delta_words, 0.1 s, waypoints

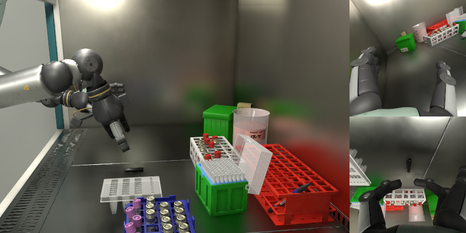R -131 298 818, 35 93 9, -26 0 97, 24, tips 0 -22 129, 23 102 129, 0 20 131, -23 102 129. L -209 245 1115, 99 7 -13, -15 44 -89, 126, tips 0 76 145, 23 -74 147, 0 -74 147, -23 -74 147. Camera 374, 0 25 97, 100 0 0

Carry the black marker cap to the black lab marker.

R right 10 down 27 away 10 tipnear 3 cw 5 tipleft 13 close 1t500500500i500500500m500500500r500500500 L near 1
